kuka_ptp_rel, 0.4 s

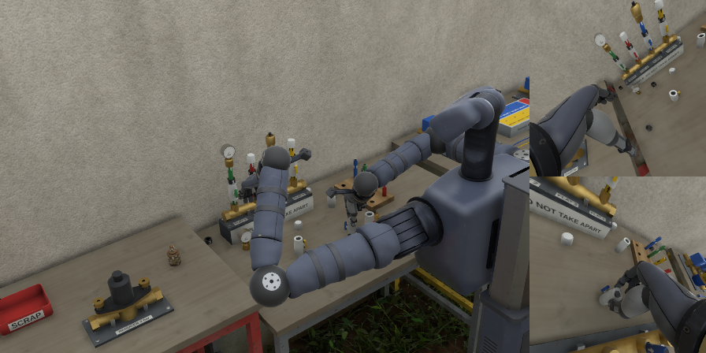R joints 85 7 -98 103 51 -102 120, 484 33 66, 0 1 -100, 91 -41 0, 11, tips 15 29 124, 16 65 125, 7 44 69, -10 40 61, -21 40 55. L joints 45 78 -9 123 79 -96 34, 436 375 285, 0 0 -100, -100 0 0, 96, tips 15 12 123, 21 -106 124, 4 -106 125, -13 -107 122, -28 -104 102. Torso joints 593. Base. Camera -756 1034 1173, 75 -42 -50, -53 -85 -8

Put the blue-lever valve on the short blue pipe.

R: PTP_REL {A1 4.60, A2 5.51, A3 0.94, A4 6.83, A5 0.43, A6 8.29, A7 -13.67}
R: GRIP(0.0)
R: SET_middle({middle_x 0.1, middle_y 0.1, middle_z -4.3})
R: SET_ring({ring_x 0.2, ring_y 0.9, ring_z -3.8})
R: SET_little({little_x -0.6, little_y -0.1, little_z -2.3})
L: PTP_REL {A1 -0.03, A2 -0.03, A3 -0.03, A4 0.00, A5 -0.05, A6 0.02, A7 0.00}
